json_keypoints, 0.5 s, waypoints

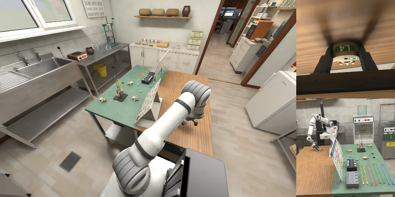R -82 -510 17, 58 -5 -81, 8 100 0, 48. Base. Head -68 43. Camera -45 73 777, 28 -68 -68, -93 -38 0
{"arm": {"points": [-152.2, -504.5, 114.4, -85.0, -544.0, 17.0, -79.2, -476.1, 17.3]}, "base": [0.0, 0.0, 0.000], "head": [-1.184, 0.743]}

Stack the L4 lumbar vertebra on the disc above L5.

{"arm": {"points": [-146.1, -504.5, 163.1, -78.7, -539.6, 65.7, -73.6, -481.1, 65.8]}, "base": [-0.1, 0.1, 0.001]}
